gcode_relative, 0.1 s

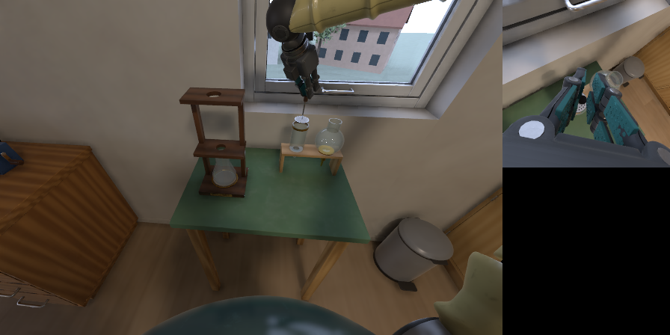R 715 -301 1134, 30 -53 -79, -87 -49 0, 13. Camera 133 -15 1360, 73 -12 -67, -17 -99 0

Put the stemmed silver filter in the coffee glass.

G91 G1 X-0.4 Y0.4 Z-2.1 A0.0 B0.0 C0.0 S9.6
